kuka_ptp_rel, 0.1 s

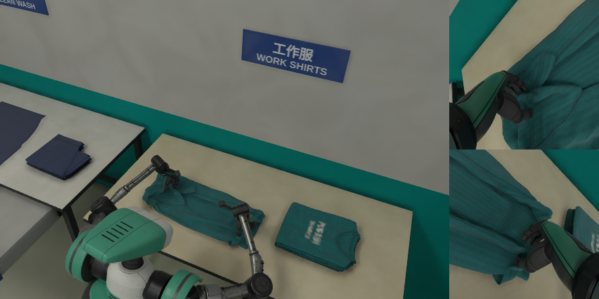R joints 81 46 -55 96 57 -91 43, 605 -215 833, -24 2 -97, 97 -7 -24, 43, tips 15 18 124, 21 76 125, 4 75 125, -12 75 121, -28 77 110. L joints 85 32 -49 68 53 -87 19, 689 229 842, -24 3 -97, -97 7 24, 43, tips 15 -17 124, 21 -76 125, 4 -75 125, -12 -75 122, -27 -78 109. Torso joints 134. Base. Camera -492 -626 2336, 69 32 -65, 44 -90 2

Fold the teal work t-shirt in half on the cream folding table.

R: PTP_REL {A1 0.19, A2 -0.18, A3 0.01, A4 -0.27, A5 0.02, A6 -0.10, A7 -0.12}
R: GRIP(41.9)
L: PTP_REL {A1 0.14, A2 -0.12, A3 0.00, A4 -0.25, A5 -0.01, A6 -0.01, A7 -0.11}
L: GRIP(42.4)
